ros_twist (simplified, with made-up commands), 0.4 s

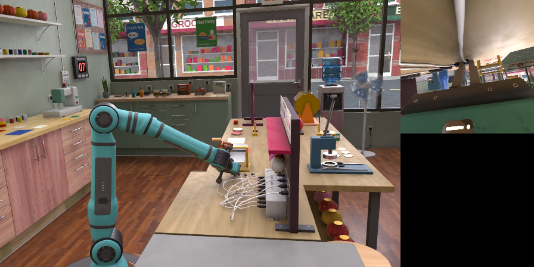R 595 411 18, 18 80 -57, -98 22 0, 10. Camera 837 -1277 611, -23 95 -22, 97 23 -4

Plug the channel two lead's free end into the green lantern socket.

twist: {linear: {x: 0.000, y: -0.002, z: 0.030}, angular: {x: 0.00, y: -0.11, z: -0.05}}
gripper: {position: 0.000}
